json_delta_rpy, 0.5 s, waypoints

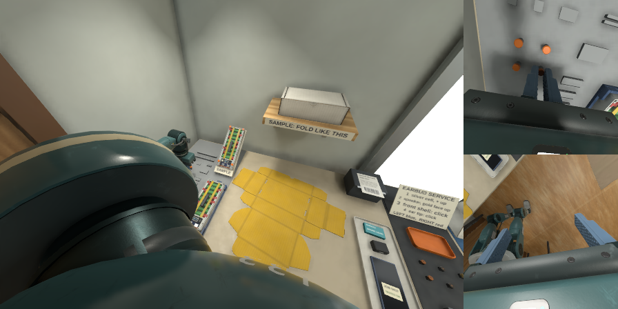R 284 -395 400, 0 0 -100, 0 -100 0, 110. L 288 616 24, 1 0 -100, 43 -90 0, 10. Base. Head 47 41. Camera 87 61 612, 51 55 -66, 73 -68 0

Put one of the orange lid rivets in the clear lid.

{"left": {"position": {"x": -9.6, "y": -30.0, "z": 37.3}, "grip": 0.06}, "base": {"forward": -0.1, "left": -0.2, "turn_left": 0.0}, "head": {"pan": -0.1, "tilt": 0.0}}
